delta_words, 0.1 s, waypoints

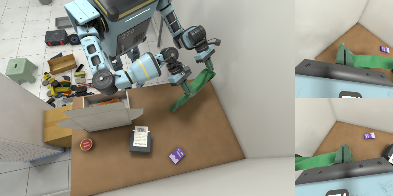R 233 620 333, 55 62 -55, -70 -2 -72, 2. L 391 641 494, 54 63 -56, -72 1 -70, 2. Base. Camera 901, 4 90 43, 100 -4 0

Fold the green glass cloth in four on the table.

R right 27 down 33 near 27 tipaway 2 tipleft 1 open 3 L right 26 down 32 near 26 tipaway 1 tipleft 1 open 2 B500500500
